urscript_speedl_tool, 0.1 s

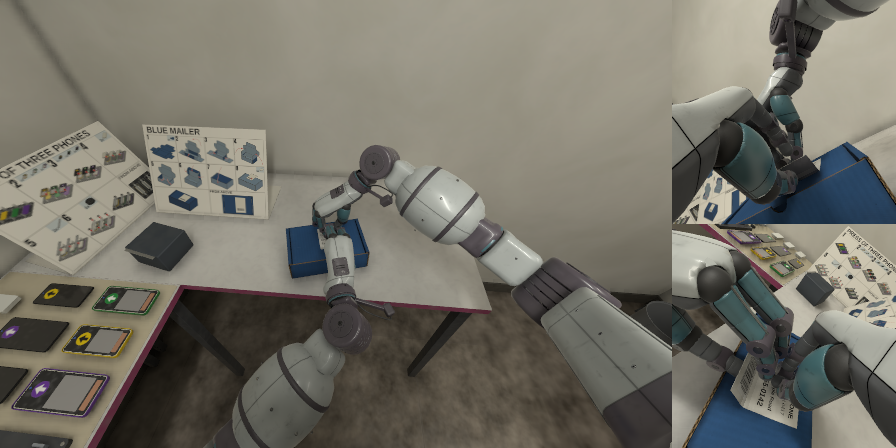R -16 562 497, -5 100 -1, -99 -5 -10, 0, tips 19 55 152, 32 63 154, 6 63 154. L -1 544 441, -15 58 80, 12 81 -57, 21, tips 21 -35 153, 30 -77 154, 6 -76 154. Base. Head -2 47. Camera 652, 0 73 69, 100 0 0

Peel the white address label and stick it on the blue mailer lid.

speedl(in_tool([0.000, 0.000, 0.000, 0.00, 0.00, 0.00]), a=5) # right
rq_move(255) # right
set_thumb([0.000, 0.000, 0.000]) # right
set_index([0.000, 0.000, 0.000]) # right
set_middle([0.000, 0.000, 0.000]) # right
speedl(in_tool([0.003, -0.003, 0.013, 0.00, 0.00, 0.00]), a=5) # left
rq_move(212) # left
set_thumb([0.001, -0.017, 0.009]) # left
set_index([0.000, 0.000, 0.000]) # left
set_middle([0.000, 0.000, 0.000]) # left
set_base([0.000, 0.000, 0.00])
set_head([0.00, 0.00])
